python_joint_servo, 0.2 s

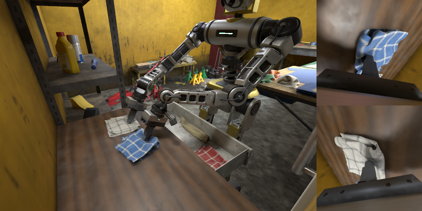R joints 45 17 -53 68 26 -64 -52, 601 -128 838, 50 3 -87, -87 -4 -50, 0. L joints 35 -6 -30 62 -1 -68 -53, 592 35 837, 50 -4 -86, 86 11 50, 0. Torso joints 483. Base. Camera 809 517 1269, -45 -76 -46, -85 52 -2
right.servo_j([0.777, 0.303, -0.932, 1.187, 0.458, -1.118, -0.900])
right.gripper.move(0.000)
left.servo_j([0.618, -0.109, -0.516, 1.078, -0.013, -1.192, -0.929])
left.gripper.move(0.000)
torso.move(0.483)
base.move(0.000, 0.000, 0.000)

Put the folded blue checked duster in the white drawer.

right.servo_j([0.745, 0.319, -0.941, 1.221, 0.461, -1.145, -0.887])
left.servo_j([0.579, -0.094, -0.521, 1.108, 0.015, -1.214, -0.958])
torso.move(0.482)
